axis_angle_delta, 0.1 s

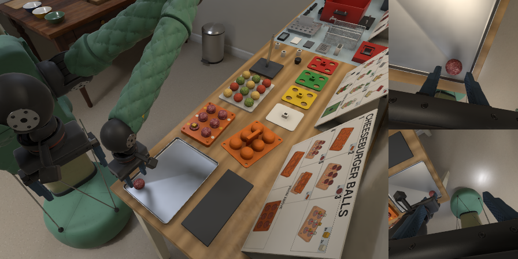R 637 77 1139, 0 0 -100, 0 -100 0, 110. L 573 206 907, 0 0 -100, 20 -98 0, 46. Base. Camera 1010 108 1579, -52 41 -75, 65 76 -4

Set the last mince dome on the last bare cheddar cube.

right position: 0.0 0.0 0.0; rotation: 0.45 0.89 -0.05 0.1
left position: 0.1 0.0 -0.4; rotation: 0.66 -0.70 0.27 0.1
